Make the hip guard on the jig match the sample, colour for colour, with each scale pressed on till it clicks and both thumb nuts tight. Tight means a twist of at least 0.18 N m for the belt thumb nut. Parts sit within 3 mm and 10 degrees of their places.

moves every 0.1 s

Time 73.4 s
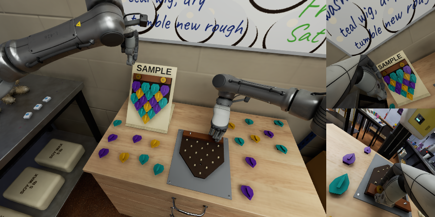C544 R560650359500600500463500407011t516532634i516572636m507547580r489544571e607572314 L471571381500600500493500400005t517465622i519434624m507453580r489456571e392553323

R500499499500526500500t500508498i501487497m500500496r500500497e514498492
R500499499501544500500t500509498r500500497
R501499499501552500500t500509497i501488497m500500497r500500497
R501499499500554500500t501509497m500500497r500500497e537496470
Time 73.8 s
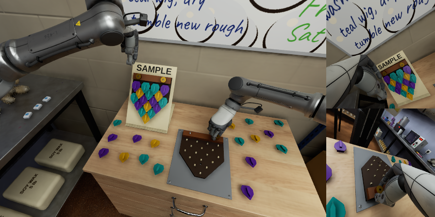C544 R559650359502600500414501449009t516534634i516570635m507547575r489544567e618571307 L471571381500600500493500400005t517465622i519434624m507453580r489456571e392553324

R501499500500554501500t500509498m500500497r500500497
R501500500501552501500t500509498m500500497r500501497e531488471
R501500500502546500500t500509498m500500497r500501497
R501500500502540500500t500509497m500500497r500501497
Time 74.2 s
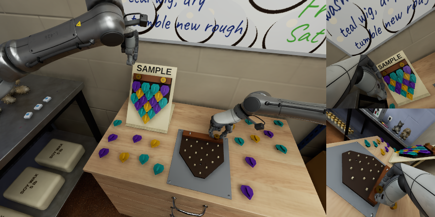C544 R560650360502600499402502520009t516533634i516570635m507547571r489545563e632566295 L471571381500600500493500400005t517465622i519434624m507453580r489456571e392553324

R502500500501537501500t500509497m500500497r500501497
R501501500501536501500t500509497m500501497e513519478
R500500500502537500500t500509497r500501498e511543472
R501500499502539500500t500510497i501491497r500501499
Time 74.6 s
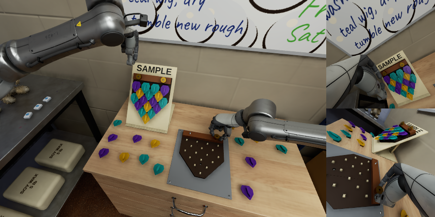C544 R559650359501600498428502569010t516532634i516569635m508548568r489546560e638572286 L471571381500600500493500400005t517465622i519434624m507453580r489456571e392553324

R501501500501545500500t501511497
R501500500501551499500t500511498
R500500501502554499500t500510498i501492498
R500500501502555499500t500511497
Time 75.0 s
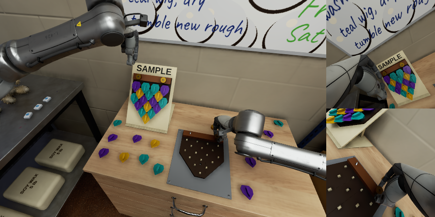C544 R560651360499600499496501600011t515531634i517568634m508548568r489546560e634593280 L471571381500600500493500400005t517465622i519434624m507453580r489456571e392553324

R500500501501555499500t501511497e462541518
R500500500500549498500
R500499500500529497500
R500499500500510498500
